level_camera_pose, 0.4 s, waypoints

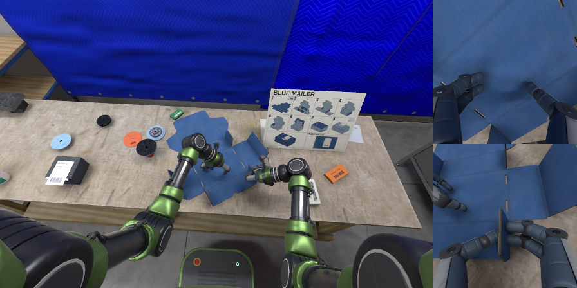R 163 846 391, -37 78 49, 86 9 51, 3, tips 0 -11 130, 12 10 131, -12 8 131. L -3 870 407, 7 100 3, 96 -6 -27, 70, tips 0 44 145, 12 -43 145, -12 -42 145. Base. Head 3 57. Camera 1792, 0 84 54, 100 0 0
R541712348463578549586509551003t500500500i500500500m500500500 L499718352507600503596494473070t500500500i500500500m500500500 B500500500 E500500

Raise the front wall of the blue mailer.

R540712346465579551588509547000t500510494i500492496m500492495 L499718352508600503596493473070m500499500
